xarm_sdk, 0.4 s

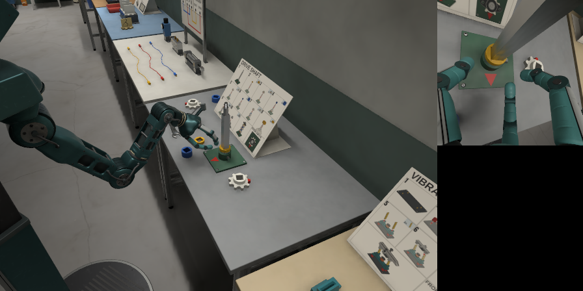R 558 -266 102, 27 -67 -70, -86 -49 13, 54, tips 0 -70 152, 24 14 153, -7 4 152. Base. Camera -241 -777 839, 68 40 -62, 52 -86 1
arm.set_servo_cartesian([558.5, -266.2, 102.4, 169.3, -44.9, -52.9])
arm.set_gripper_position(308)
arm.move_thumb(0.0, -69.9, 152.4)
arm.move_index(23.8, 13.8, 152.6)
arm.move_middle(-6.8, 3.9, 152.2)
base.move(0.0, 0.0, 0.0)

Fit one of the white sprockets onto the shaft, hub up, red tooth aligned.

arm.set_servo_cartesian([533.5, -310.0, 97.2, 170.3, -44.2, -36.2])
arm.move_thumb(0.0, -69.8, 152.5)
arm.move_index(24.0, 13.9, 152.6)
arm.move_middle(-6.2, 3.8, 152.4)
base.move(-0.1, 0.0, 0.0)
